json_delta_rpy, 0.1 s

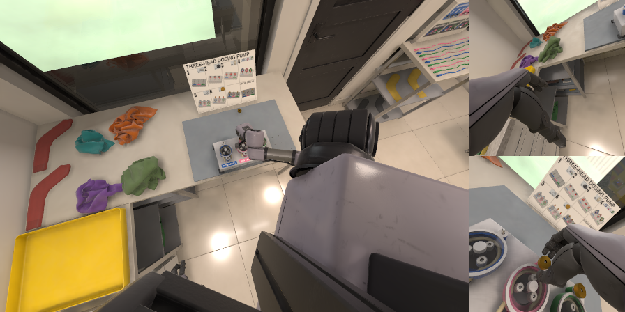R 266 -422 913, 0 0 -100, 65 -76 0, 34, tips 14 22 124, 23 71 125, 5 71 126, -11 40 66, -27 38 59. L 250 240 1022, 0 0 -100, -94 34 0, 96, tips 15 12 123, 26 -105 124, 5 -106 125, -16 -106 122, -40 -102 103. Base. Camera 177 -49 1732, 10 -30 -95, -94 -33 0

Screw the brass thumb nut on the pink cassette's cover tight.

{"right": {"grip": 0.27, "thumb": {"thumb_x": -0.4, "thumb_y": 2.5, "thumb_z": 0.0}, "index": {"index_x": -0.1, "index_y": -2.5, "index_z": 0.0}, "middle": {"middle_x": 0.0, "middle_y": -3.0, "middle_z": 0.0}}}
